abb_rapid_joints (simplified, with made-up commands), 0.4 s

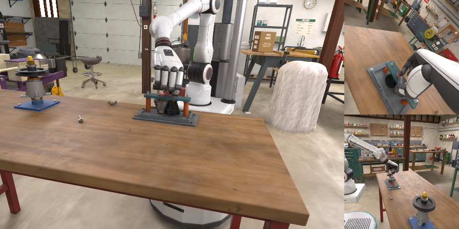R joints 10 -12 126 29 55 -95, 506 51 93, 6 1 -100, 71 70 5, 0, tips 24 52 151, 26 80 153, 9 62 104, -14 57 93, -31 56 84. Torso joints 357. Base. Camera 1264 429 334, -84 -41 -35, -46 89 5
MoveAbsJ [9.8,-11.5,126.2,29.1,55.1,-95.4], v10, fine, tool0;
g_MoveTo 0.0;
Set_thumb [24.4,51.9,151.1];
Set_index [26.3,80.5,152.9];
Set_middle [9.3,61.7,104.3];
Set_ring [-13.8,57.2,92.8];
Set_little [-30.6,55.8,83.7];
Set_torso [357.3];
Set_base [0.0,0.0,0.0];

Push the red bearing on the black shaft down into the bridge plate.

MoveAbsJ [9.7,-11.8,126.1,28.1,55.5,-94.9], v10, fine, tool0;
Set_thumb [24.8,52.2,152.8];
Set_index [25.8,81.0,154.9];
Set_middle [8.4,61.1,102.5];
Set_ring [-13.7,57.2,90.6];
Set_little [-29.1,55.6,81.6];
Set_torso [356.2];
Set_base [0.1,-0.2,0.0];
